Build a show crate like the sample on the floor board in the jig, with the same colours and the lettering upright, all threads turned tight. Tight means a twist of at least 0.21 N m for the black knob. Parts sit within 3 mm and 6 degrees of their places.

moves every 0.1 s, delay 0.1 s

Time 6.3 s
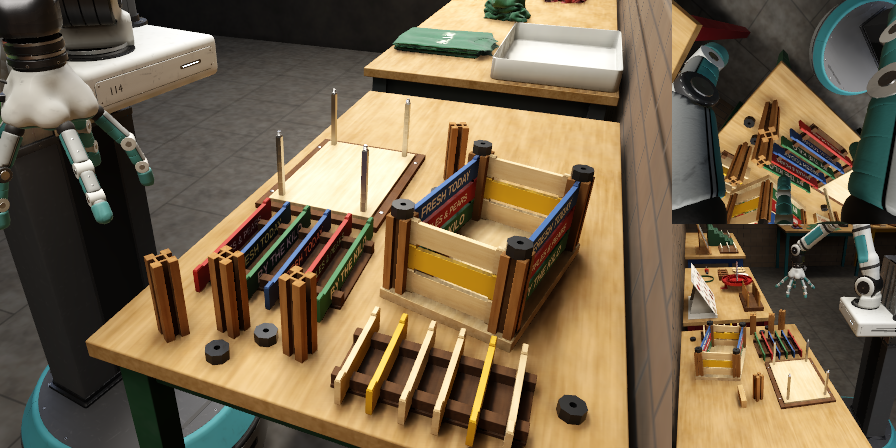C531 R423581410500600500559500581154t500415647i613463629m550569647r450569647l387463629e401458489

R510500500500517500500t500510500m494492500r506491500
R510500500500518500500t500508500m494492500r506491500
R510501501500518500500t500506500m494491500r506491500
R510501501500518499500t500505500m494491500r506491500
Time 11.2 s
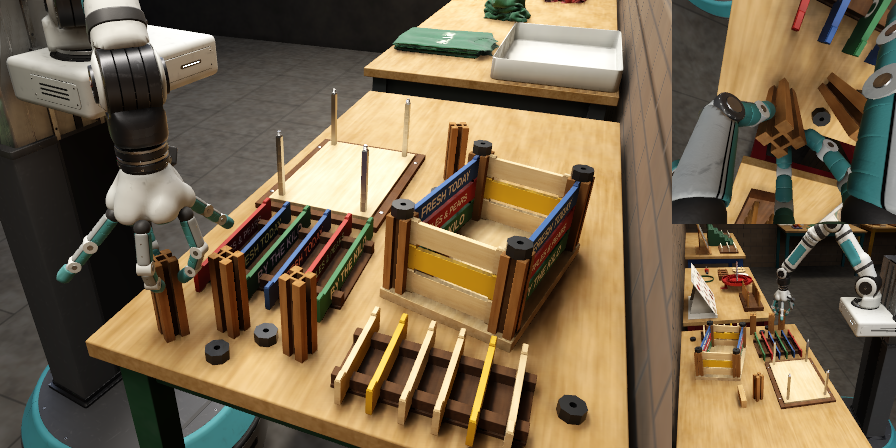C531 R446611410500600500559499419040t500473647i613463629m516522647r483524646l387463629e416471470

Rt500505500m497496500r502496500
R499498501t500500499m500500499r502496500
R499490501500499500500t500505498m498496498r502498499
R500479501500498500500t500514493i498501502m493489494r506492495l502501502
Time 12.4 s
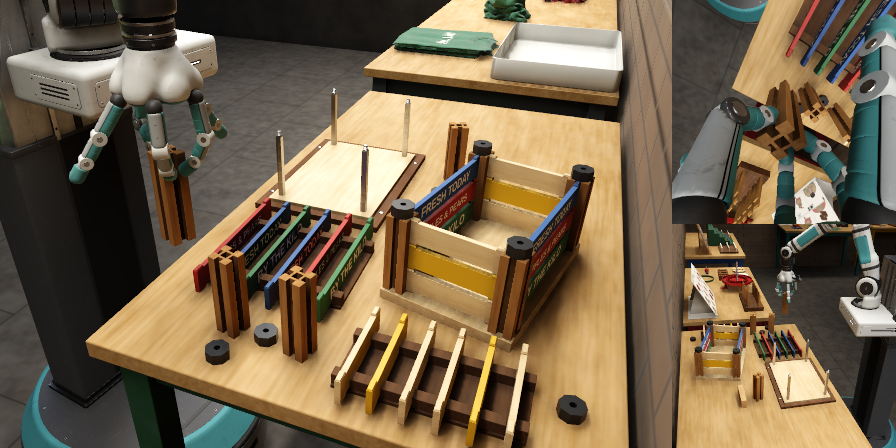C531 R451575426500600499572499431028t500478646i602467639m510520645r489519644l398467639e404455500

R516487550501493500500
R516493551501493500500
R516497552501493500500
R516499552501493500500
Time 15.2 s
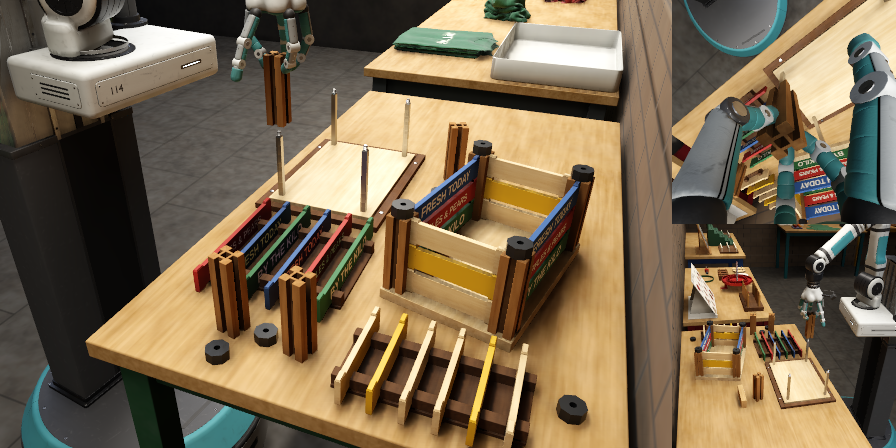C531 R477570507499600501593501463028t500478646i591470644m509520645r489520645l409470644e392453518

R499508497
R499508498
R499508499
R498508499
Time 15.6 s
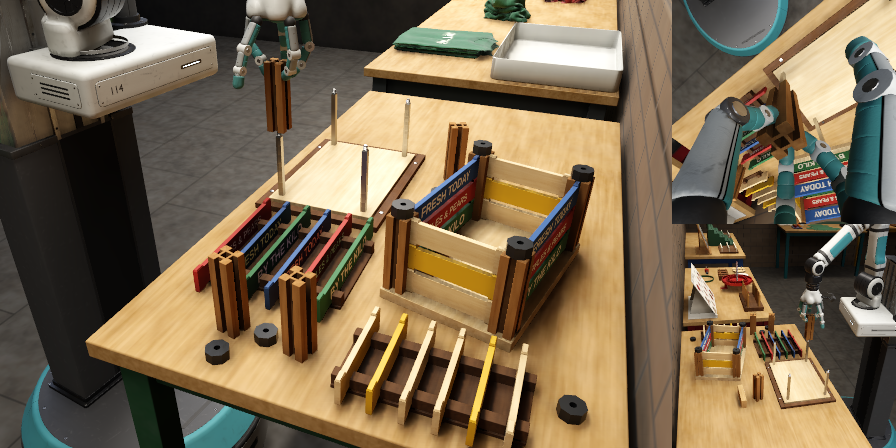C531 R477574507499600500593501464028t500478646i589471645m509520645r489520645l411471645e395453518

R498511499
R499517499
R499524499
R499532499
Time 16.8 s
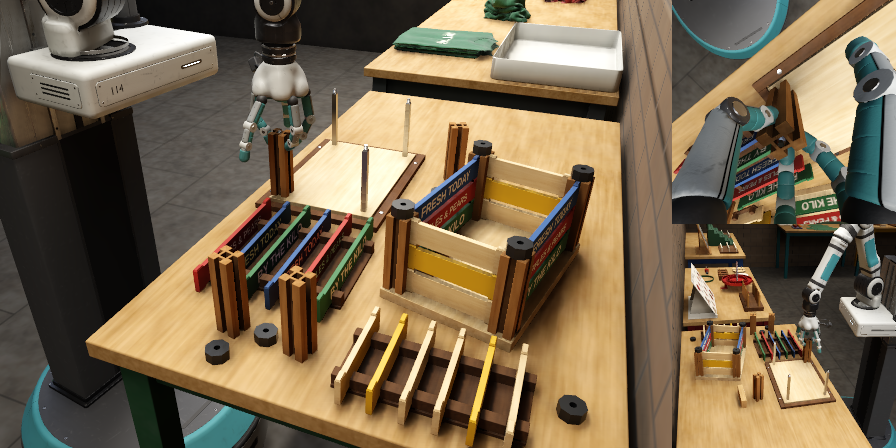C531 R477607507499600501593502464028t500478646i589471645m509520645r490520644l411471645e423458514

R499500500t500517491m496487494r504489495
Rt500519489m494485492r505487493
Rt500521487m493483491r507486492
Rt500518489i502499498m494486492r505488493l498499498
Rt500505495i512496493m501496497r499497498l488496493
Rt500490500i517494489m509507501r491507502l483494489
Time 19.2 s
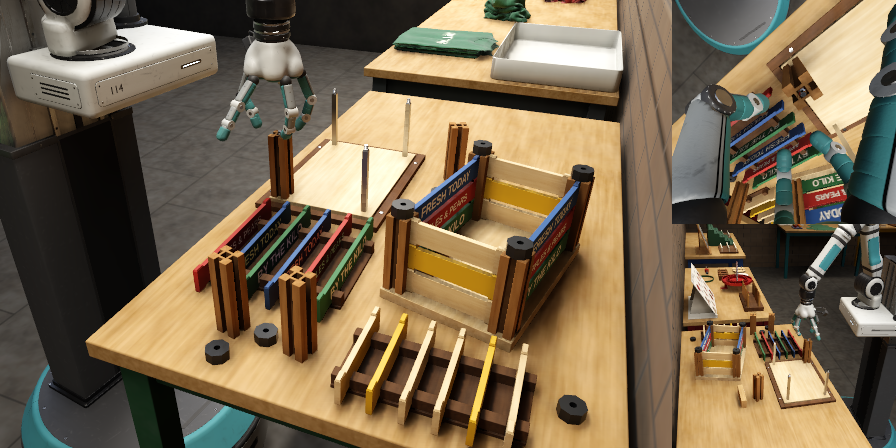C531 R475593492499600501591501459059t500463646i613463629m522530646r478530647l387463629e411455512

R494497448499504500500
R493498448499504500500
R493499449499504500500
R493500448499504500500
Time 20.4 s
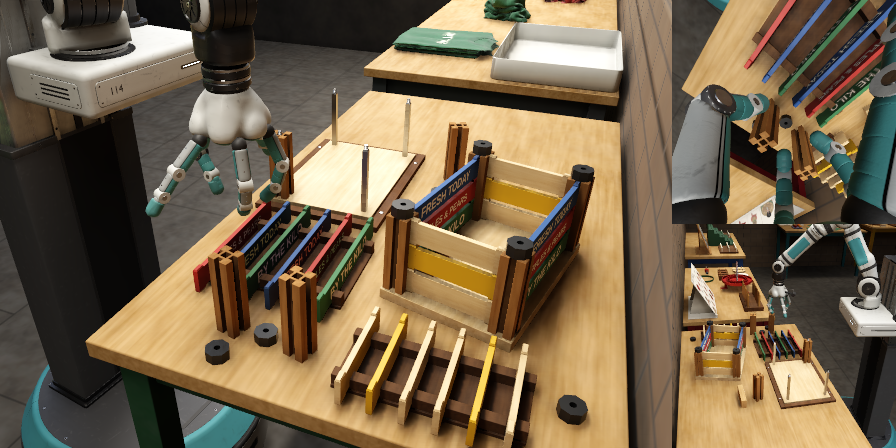C531 R468594425500600501582501443059t500463646i613463629m522530646r478530647l387463629e420464484

R494511460499503499500
R496512474
R498511487499501500500
R499506496
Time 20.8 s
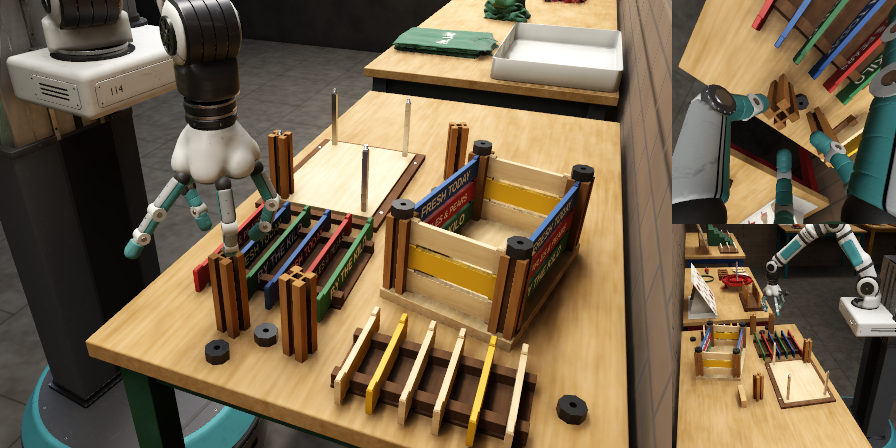C531 R467599412500600500580500441059t500463646i613463629m522530646r478530647l387463629e422470475

R499502500
hold
hold
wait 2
R499499502
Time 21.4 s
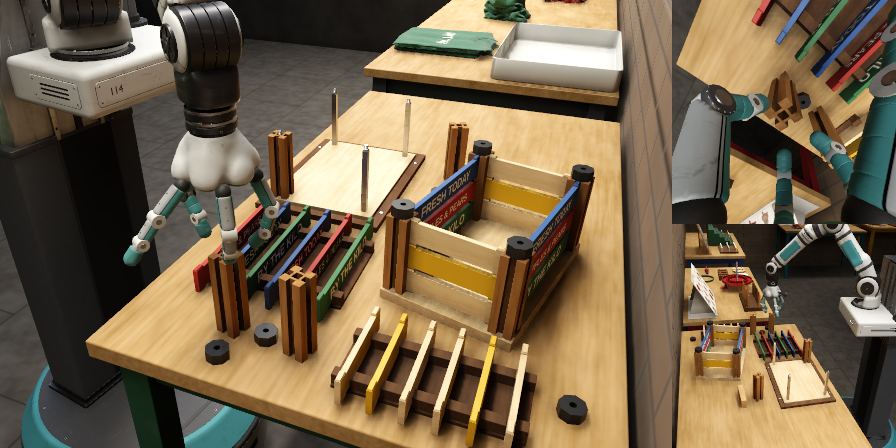C531 R467600412500600500580500440059t500463646i613463629m522530646r478530647l387463629e423470475

hold
hold
hold
R499506501
R500514501t500501500m499499500r501499500
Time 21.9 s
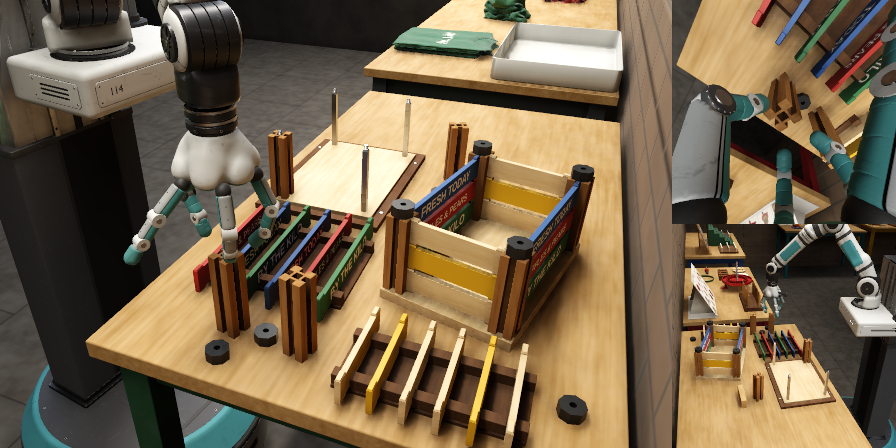C531 R467600412500600500580500440059t500463646i613463629m522530646r478530647l387463629e423470475

R500519501t500505500m497496500r503496500
R499518500
R499515500t500505500r503496500
R499511500t500505500m497496500r503496500
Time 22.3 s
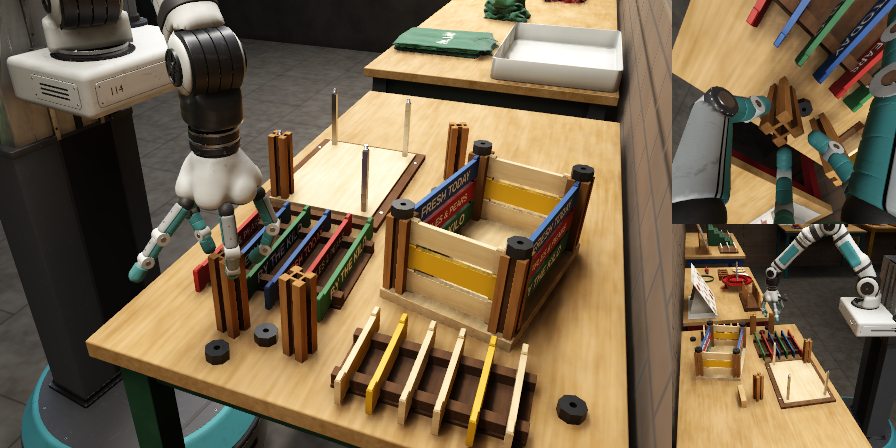C531 R467608412500600500580500440051t500467646i613463629m520527646r480527647l387463629e425474471

R499505501t500505500r503496500
Rt500505500m497496500r503496500
Rt500505500m497496500r503496500
Rt500505500m497496500r503496500
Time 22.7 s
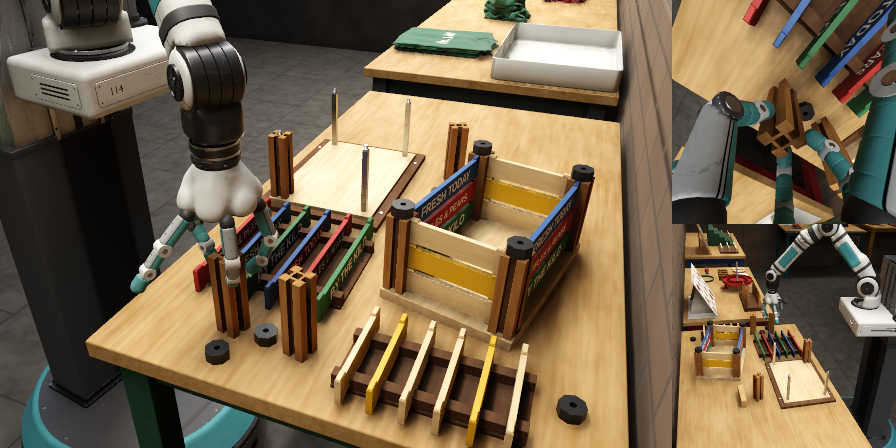C531 R467611412500600500580500440039t500474646i613463629m517523646r484523647l387463629e426475471

Rt500505500m497496500r503496500
R499498500t500499500m500499500r501498500
R499490500t500508496i498501502m496494497r504493497l502501502
R500479501t500517490i494502505m491488492r508487492l506502505
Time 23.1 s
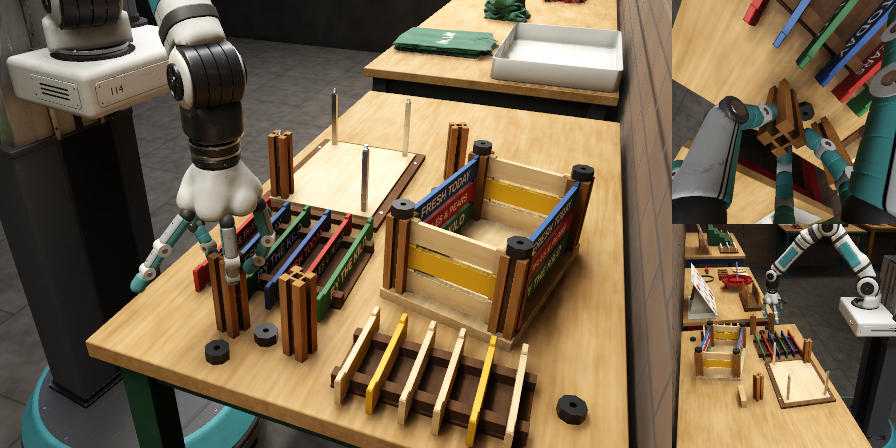C531 R467610412500600500580500440036t500474647i613463629m515521647r485521647l387463629e425474471

R500464505500499500500t500524486m488483489r512483489
R501452509500498500500i494502505m490484490r510484489l506502505
R502447514500498500500i494502505m493485492r508483490l506502505
R504449520500498500500t500521488i494502505m492485492r508484491l506502505
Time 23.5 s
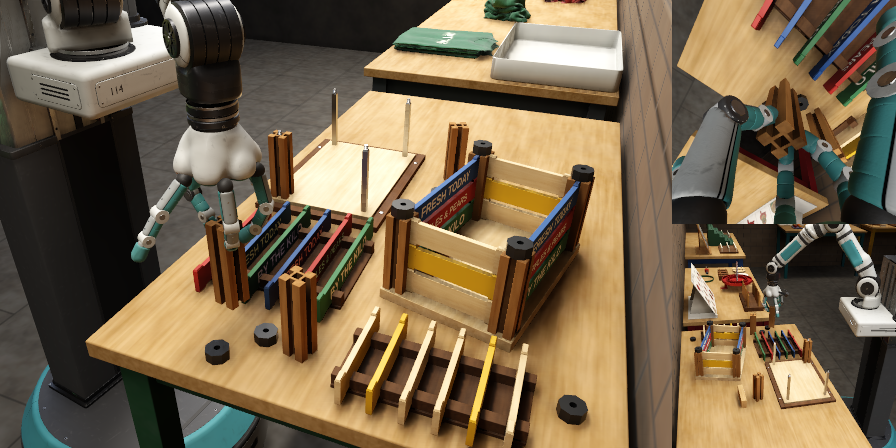C531 R467593415500600500581499442028t500478645i607466634m511519644r489519645l393466634e419465481

R506455528500497500500i494502504l506502504
R507461535i494502504l506502504
R509469543501498501500i493502504l507502504
R511477548501498500500i493502504l507502504
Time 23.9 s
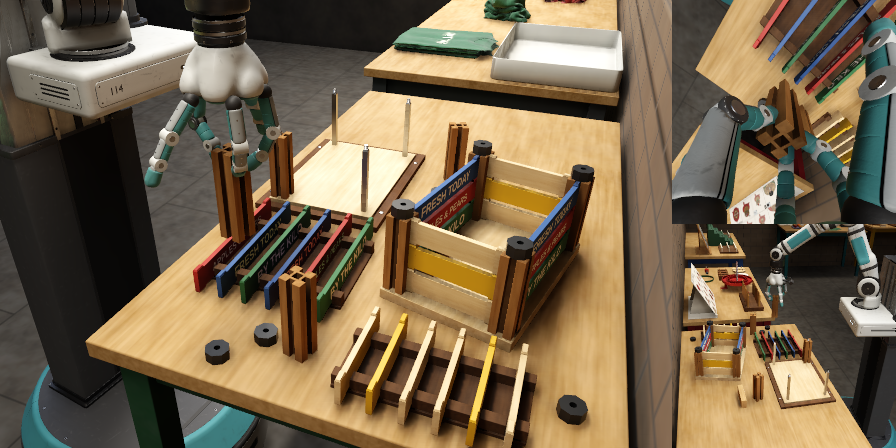C531 R470575428500600499583499445028t500478645i600468639m510519644r490519645l400468639e412458496

R511486551501498500500i493502504l507502504
R511492552501497500500i493502504l507502504
R511496552
R511499553501498500500
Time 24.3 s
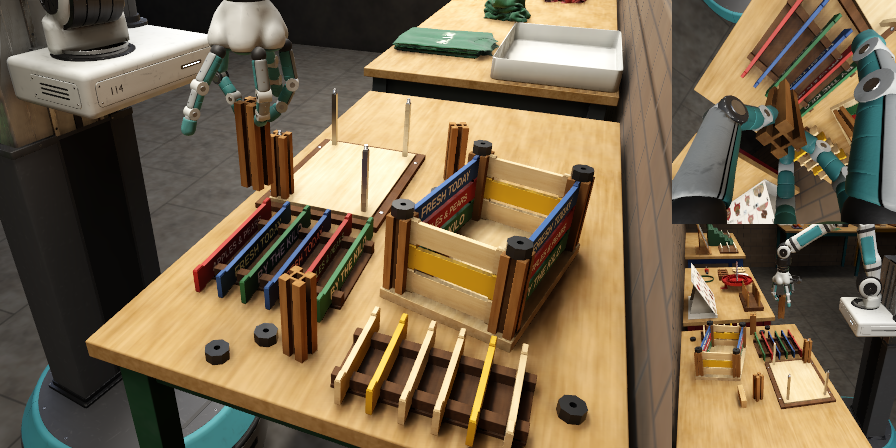C531 R475569451500600499585500448028t500478645i592470644m510519644r490519645l408470644e407455507

R512500553501498500500
R512499553501498500500
R512499553501497500500
R511500553
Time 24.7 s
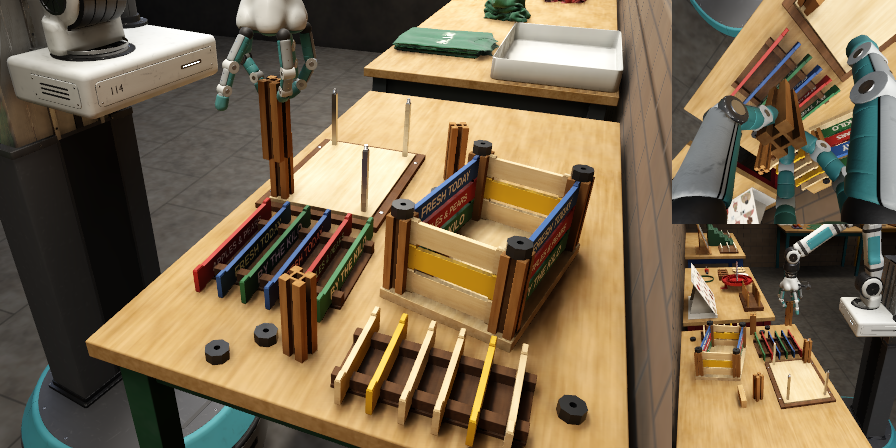C531 R481569474499600500587500450028t500478645i590471645m510519644r490519645l410471645e403453514

R511500552501498499500
R512500552501497499500
R513499552
R512499553501498500500
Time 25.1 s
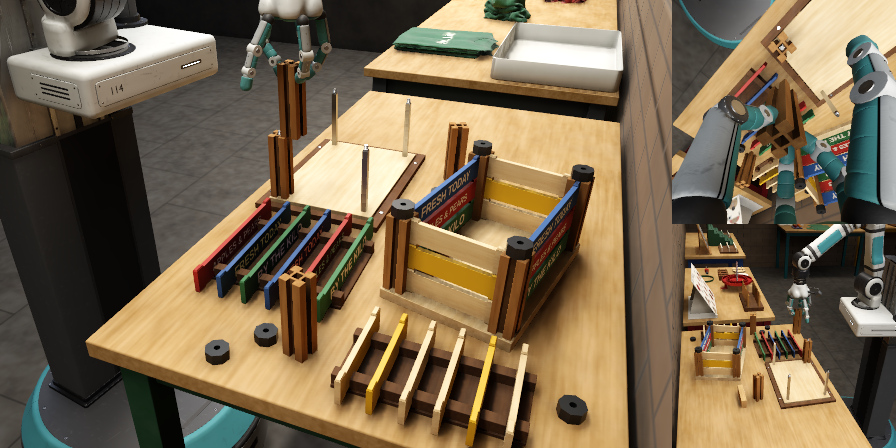C531 R486569501500600499589500454027t500478645i590471645m510519644r490519645l410471645e401453517

R512499553501498500500
R512499552501498500500
R513500552501498500500
R513500552501497500500
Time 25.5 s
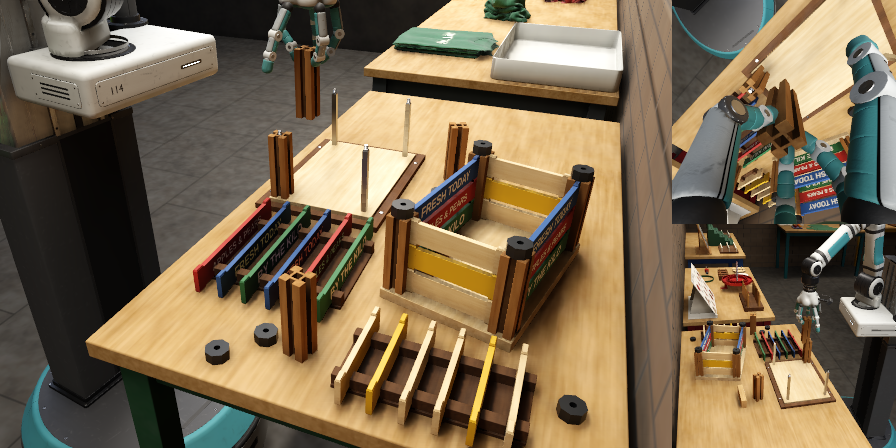C531 R491569521499600499590500456027t500478645i590471645m510519644r490519645l410471645e405454519

R512499553
R512499553501498499500
R512500553501498499500
R512500552501498500500
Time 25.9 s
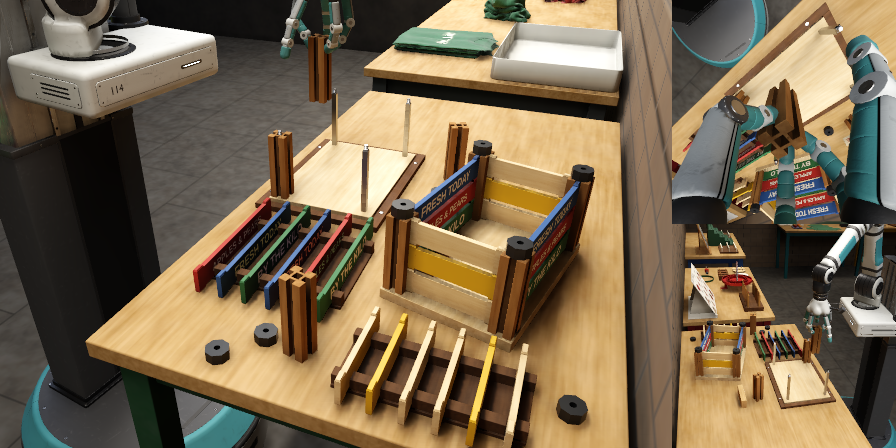C531 R496569545499600499591500459027t500478645i590471645m510519644r490519645l410471645e413455524

R512500550501498500500
R511499546501498500500
R508499534501498500500
R504499521
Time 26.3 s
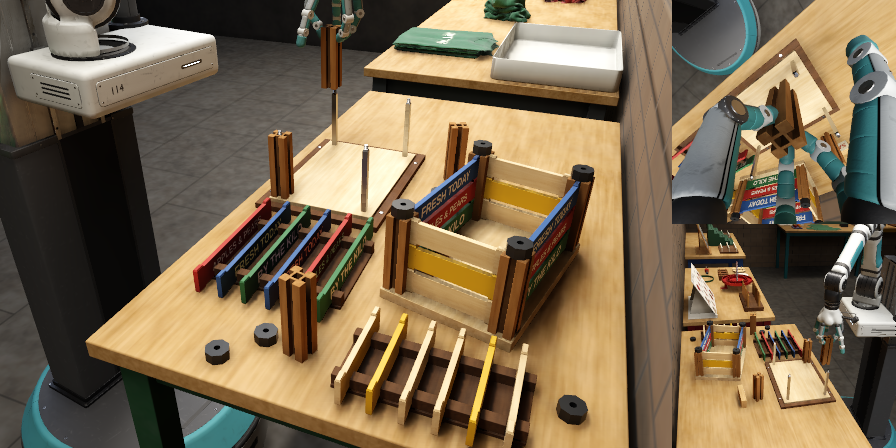C531 R501570566499600499593501462027t500478645i590471645m510519644r490519645l410471645e420458531

R501499509
hold
hold
R499499499501500500500
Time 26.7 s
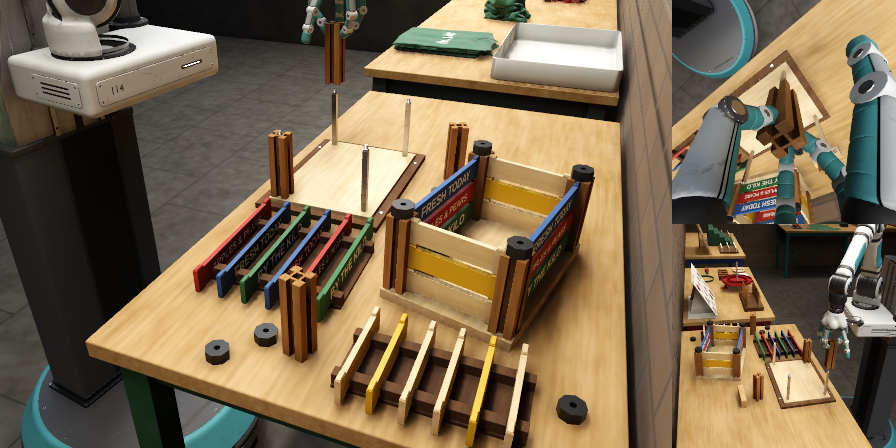C531 R502570570499600500593501463027t500478645i590471645m510519644r490519645l410471645e421458532

hold
R499501499
R499505499
R499508499
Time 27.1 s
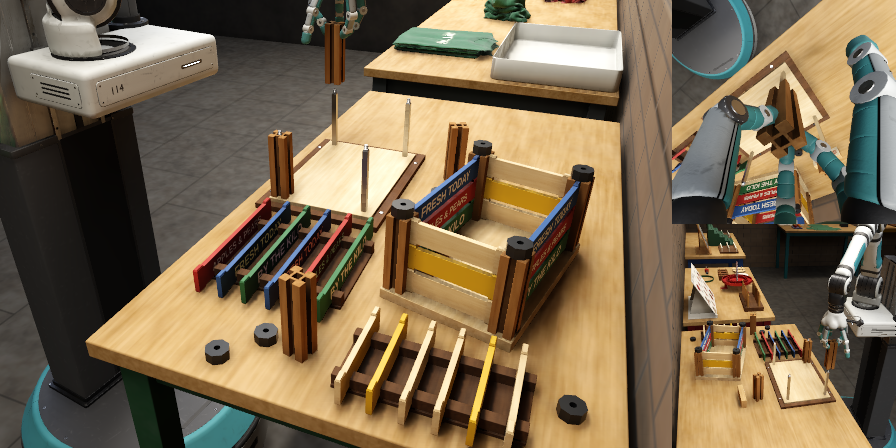C531 R502571570499600501593501463027t500478645i590471645m510519644r490519645l410471645e422459532

R499509499
R499508499
R499508499
R499511499
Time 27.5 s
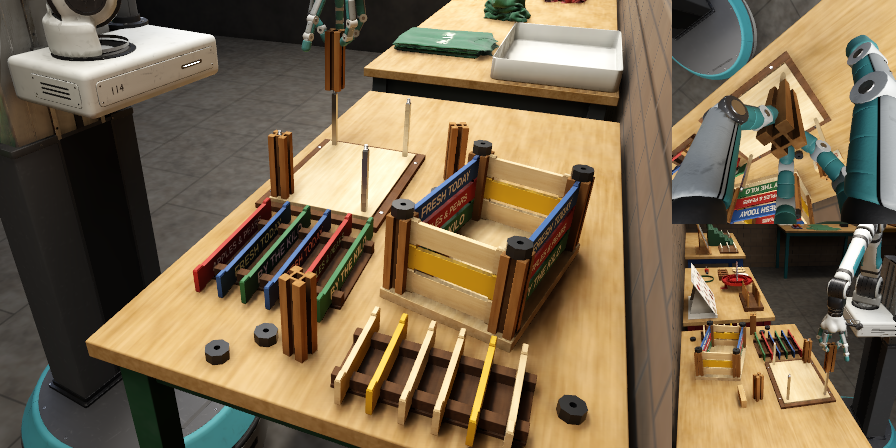C531 R502575570499600501593501463027t500478645i590471645m510519644r490519645l410471645e423459533

R499516499
R499524500
R499532500
R499537499
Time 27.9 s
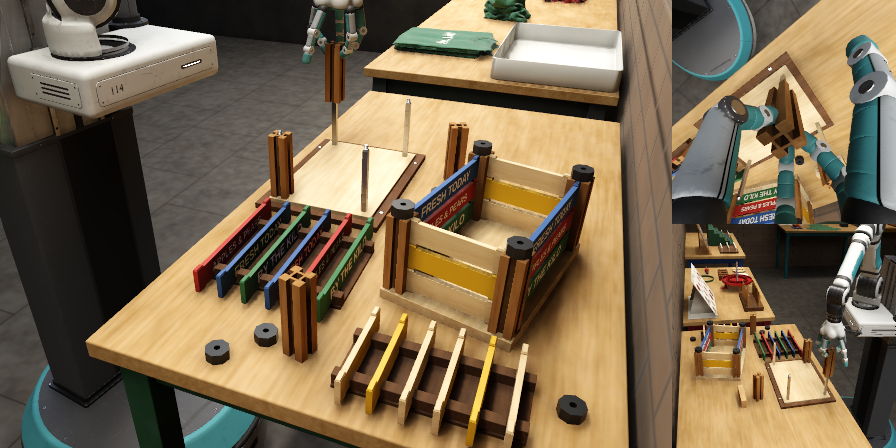C531 R502584570499600500593501463027t500478645i590471645m510519644r490519645l410471645e429462535

R499538499
R499537500
R499532500t500518490i499500500m496488493r506487493l501500500
R499525500t500519489m495487493r506486492
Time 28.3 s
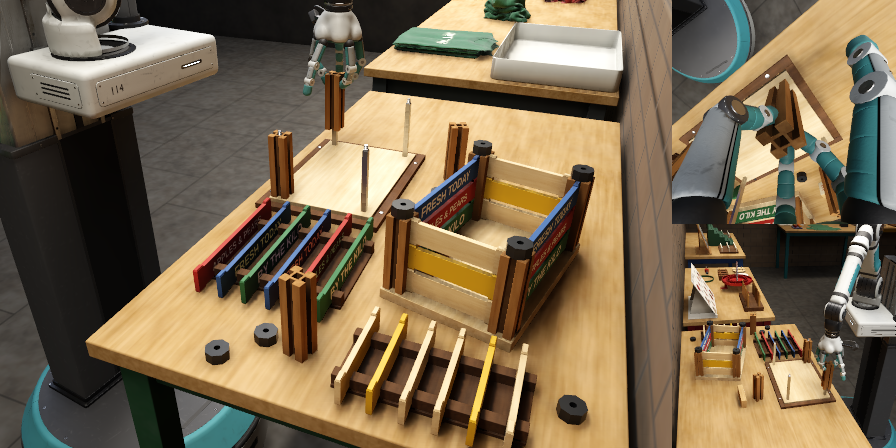C531 R502600569498600500593502463027t500478645i590471645m509519644r490519645l410471645e437467539

R499516500t500520488m495486492r507485491
R499507500t500521488m494485492
hold
hold
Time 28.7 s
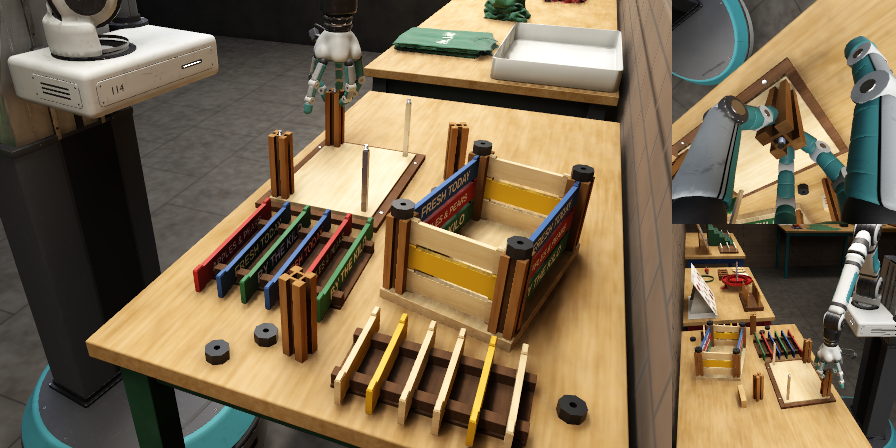C531 R502607569499600501593501463027t500478645i589471645m509519644r490519645l411471645e439469540

hold
Rt500518490i503499499m495488494r506487493l497499499
Rt500505496i511497494m502497498r499496498l489497494
Rt500491500i518494489m509507501r491507501l483495490
Rt500486501i517495488m512511502r488511502l480494486
Rt500485502i512496491m513512503r488512502
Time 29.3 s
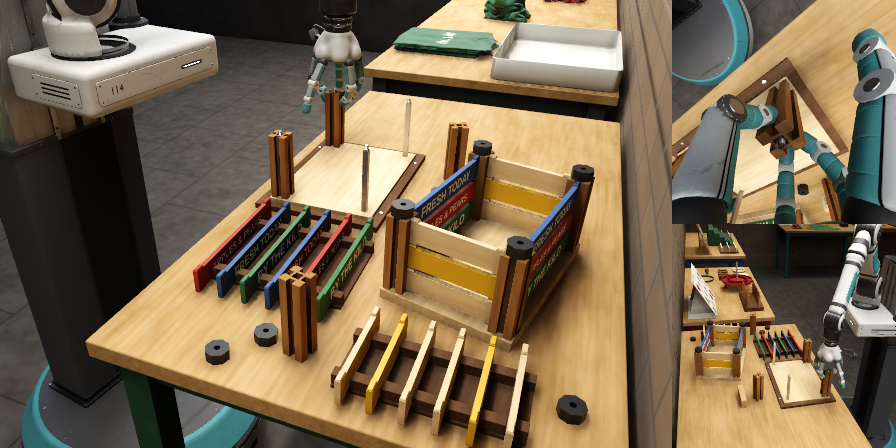C531 R502607569499600501593501463035t500474645i601467639m513522644r486521645l400467639e439469540

Rt500491501i509497492m508507502r493508501l491497492
R499499499t500497501i505498496m503502501r498503501
hold
Rt500501500i502499499r501499500
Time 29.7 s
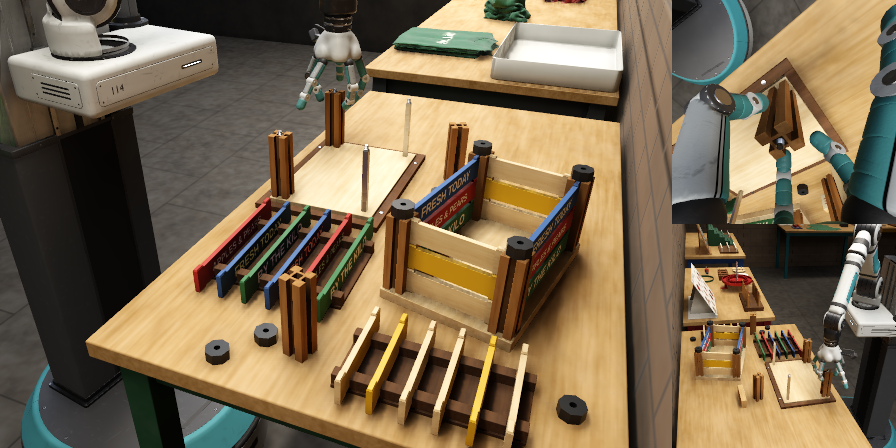C531 R502606570499600501593501463059t500462647i612463630m522530647r478531647l388464629e439469540

hold
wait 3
R498499499
R498499498
hold
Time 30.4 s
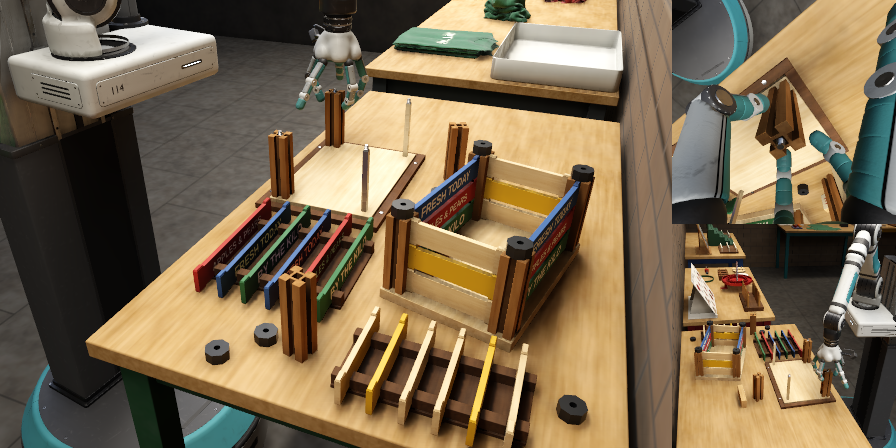C531 R502606569499600501593501463058t500463647i613463629m522530647r478530647l388464629e439469540

hold
R499499500
hold
R499495500
R499491499
R499486499
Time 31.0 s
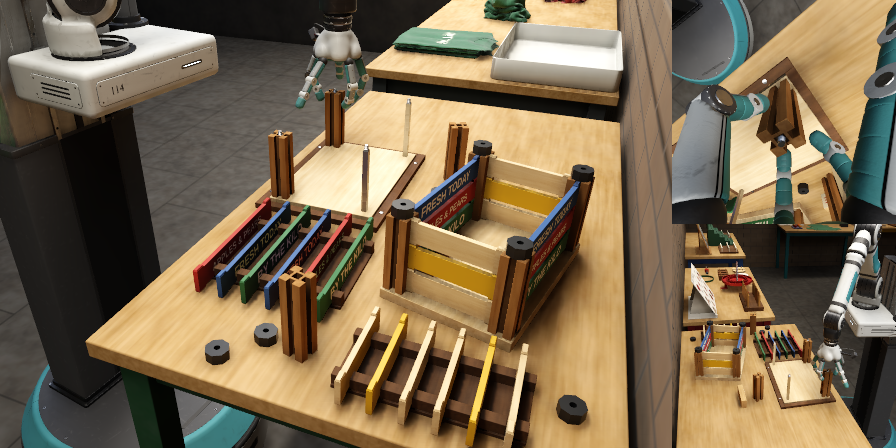C531 R502605569499600501593501463058t500463647i613463629m522530647r478530647l388464629e438468539

R500481499
R503473497500499500500
R511469492500497500500
R525479483500495500500
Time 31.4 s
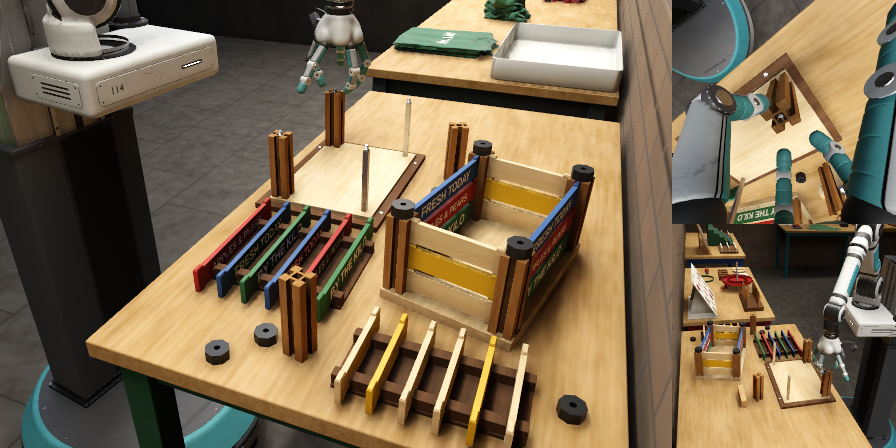C531 R505594568499600501594501465058t500463647i613463629m522530647r478530647l388464629e434465536

R538492475500493500500
R544499472500492500500
R545500471500492499500
R544500471499492499500
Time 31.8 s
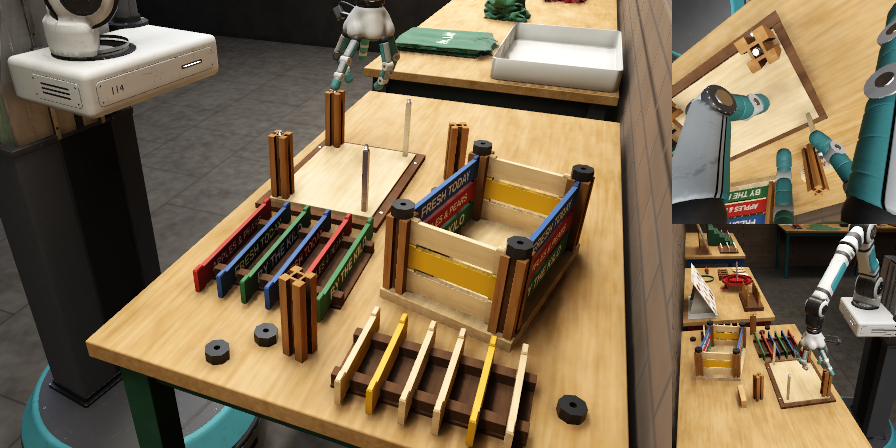C531 R523592556499600501597501476058t500463647i613463629m522530647r478530647l388464629e444470533

R544499471499492499500
R543499472500492499500
R543500472500492499500
R543502472500492499500
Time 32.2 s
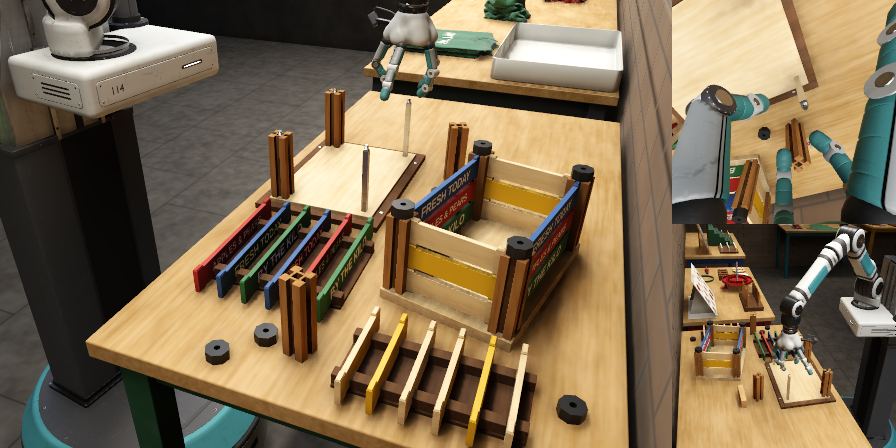C531 R543593544499600500599501488058t500463647i613463629m522530647r478530647l388464629e456480529

R543504472499493499500
R541507473499493499500
R536511477500493499500
R523513484500495499500
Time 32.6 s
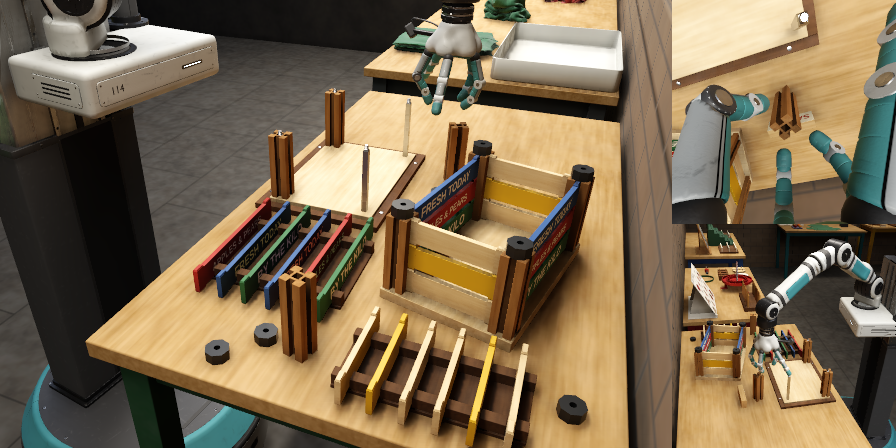C531 R562596533499600500600501499058t500463647i613463629m522530647r478530647l388464629e468495525

R510511492
R502505498500499499500
R500501500
R499499500500500499500
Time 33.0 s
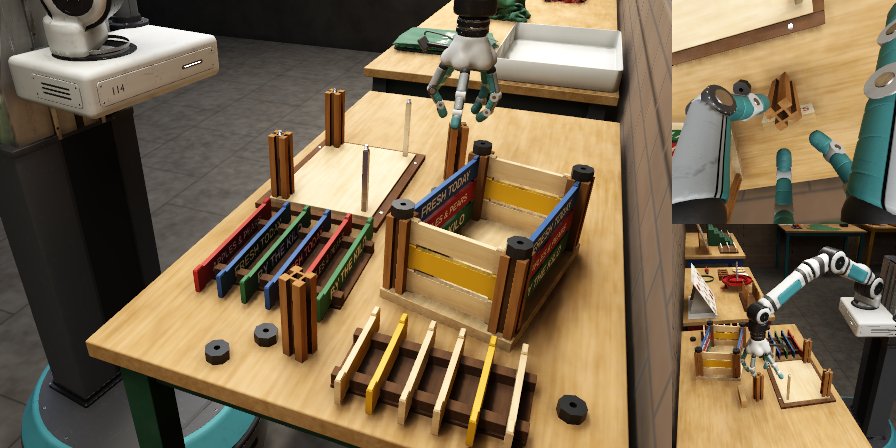C531 R565600531500600500600500502058t500463647i613463629m522530647r478530647l388464629e470499524

hold
hold
hold
hold
R498507500500499500500
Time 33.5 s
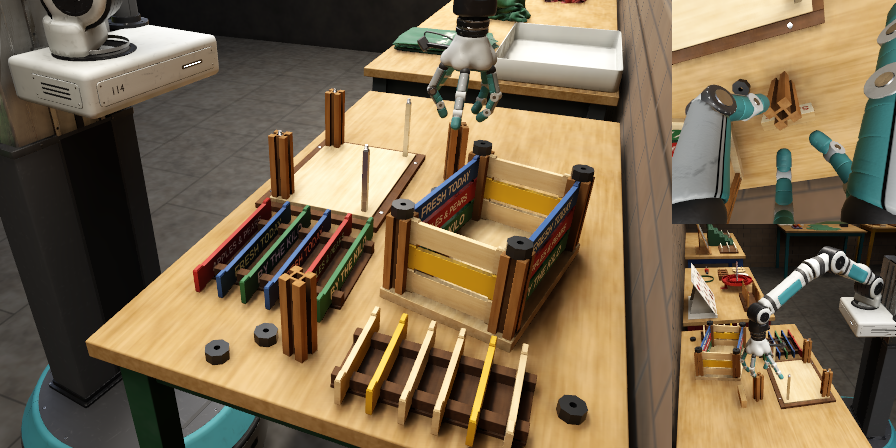C531 R565600531500600500600500502058t500463647i613463629m522530647r478530647l388464629e470499524

R498515500t500502500m499498500r501499500
R498518500t500505500m497496500r503496500
R499517500m497496500
R498515499t500505500m497496500r503496500
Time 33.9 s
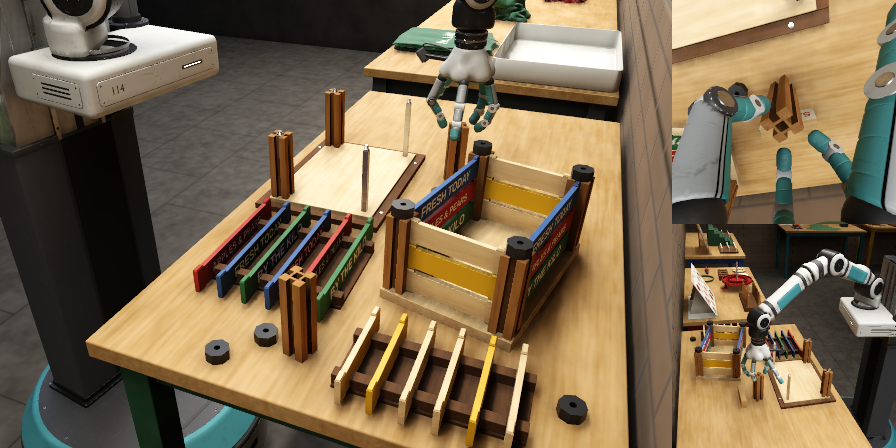C531 R565607531500600500600500502051t500467647i613463629m520527647r480527647l388464629e472502524

R499511499t500505500m497496500r503496500
Rt500505500m497496500r503496500
R498501500t500505500m497496500r503496500
R498499500t500505500m497496500r503496500
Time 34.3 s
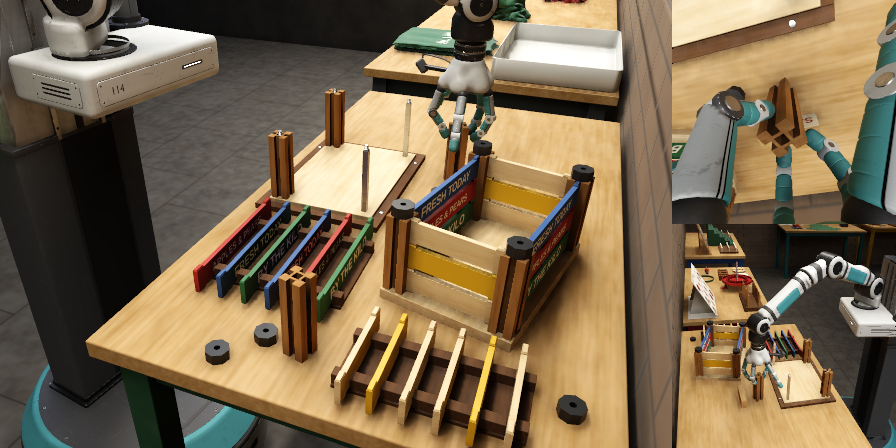C531 R565611531500600500600500502040t500473647i613463629m517523647r483523647l388464629e473504524

Rt500505500m497496500r503496500
Rt500505500m497496500r503496500
R499497500t500504498m498497498r502497498
R499491500500501500500t500513493i498501502m493490494r506491494l502500502
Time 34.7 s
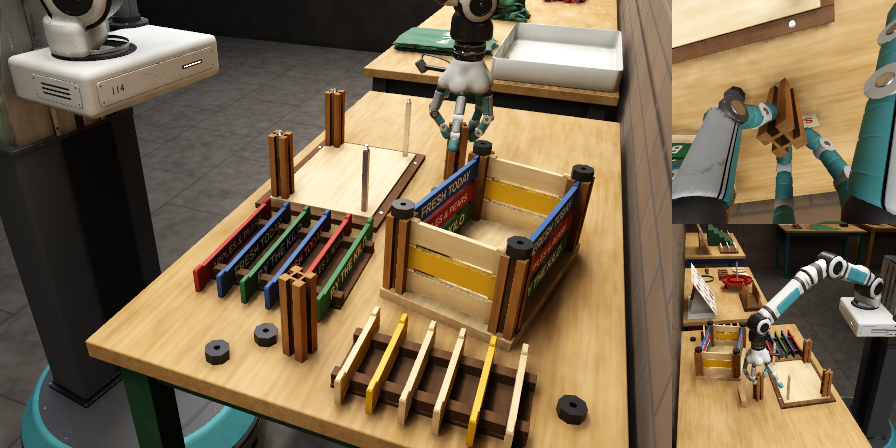C531 R565610531500600500600500502034t500475647i613463629m514520647r486521647l388464629e473504524

R498482500500503500500t500521488i495502505m489484490r510484490l504501503
R497468501500506500500t500523486i494502506m489483489r511483489l506502505
R495456503500509500500i494502505m491483490r509484491l506502505
R492451506500510500500i493502506m491484490r509484491l506502505
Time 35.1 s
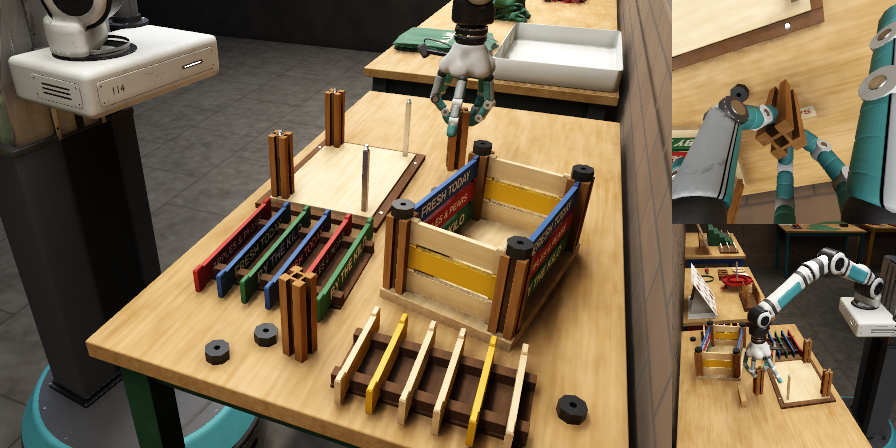C531 R564598532500600500600500493028t500477646i607465635m511519645r489519645l393465633e469497524

R488452509500510500500i494502505l506502505
R484455514500510501500t500521488l506502504
R480458518500510501500i497501502l506502504
R475464523500510501500l506502504
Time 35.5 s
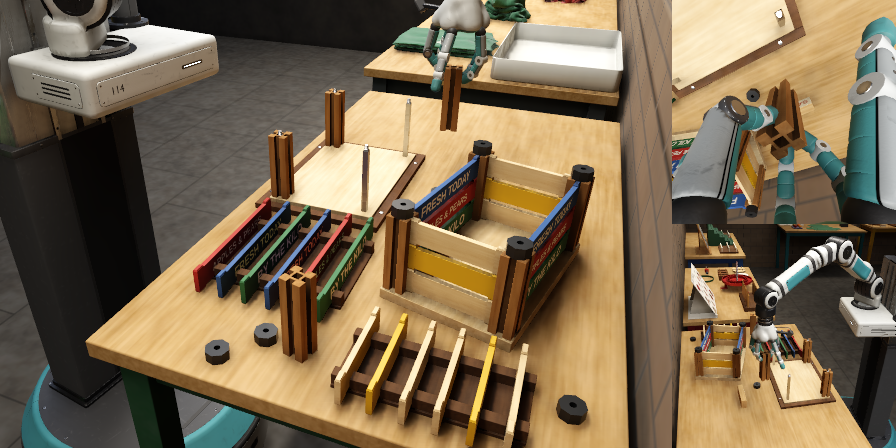C531 R557577539500600500597500476027t500478645i599468641m510519645r490519645l400467639e461485526

R470472527501510500500l506502504
R468481529501509500500l506502504
R470488527500508501500l506502504
R478494520500505501500l506502503
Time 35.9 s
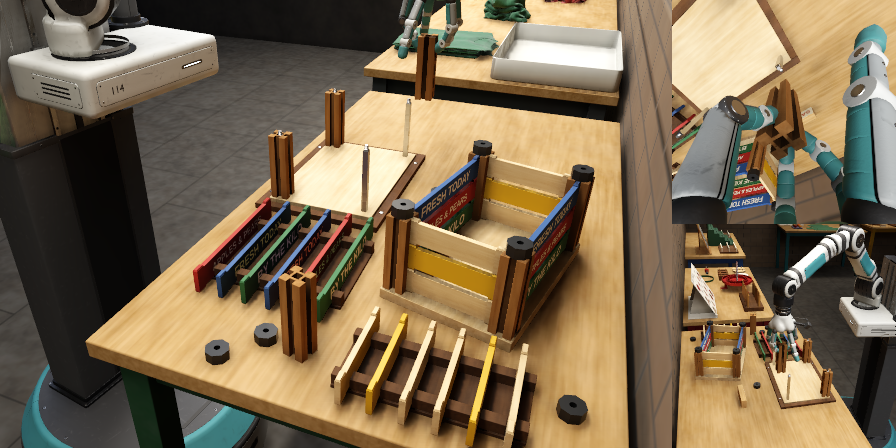C531 R545570550499600500594501465027t500478645i597468642m510519645r490519645l406469643e450475530

R486497512500503501500
R492499505
hold
hold
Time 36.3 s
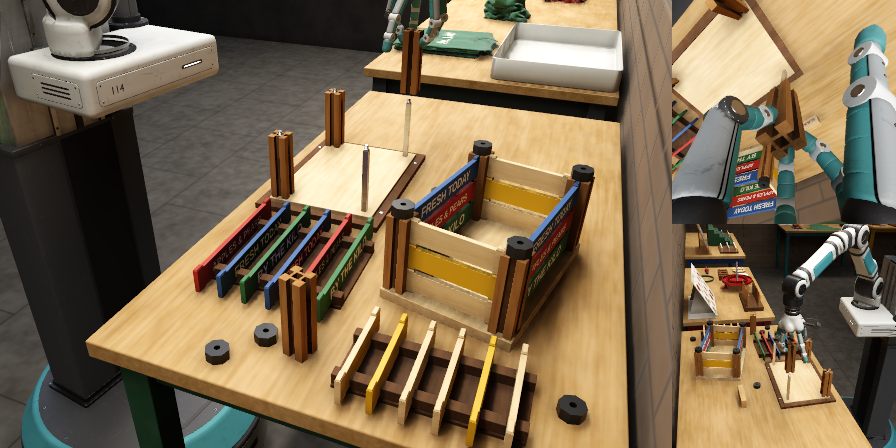C531 R542570553499600500593501462027t500478645i597468642m510519645r490519645l410471645e448473531

hold
R499503500
R499507500
R499509500500499500500
R499508500
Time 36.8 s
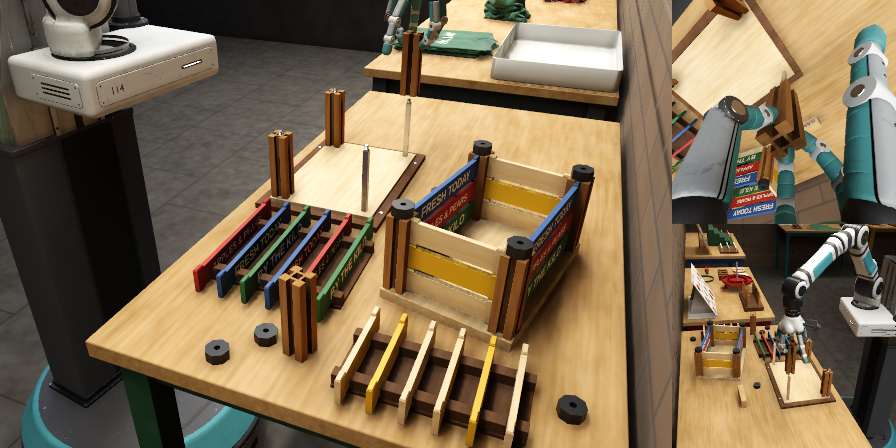C531 R542573553498600500593502463027t500478645i597468642m510519645r490519645l410471645e449474531

R498508500
R498508500
R498513500
R499519499
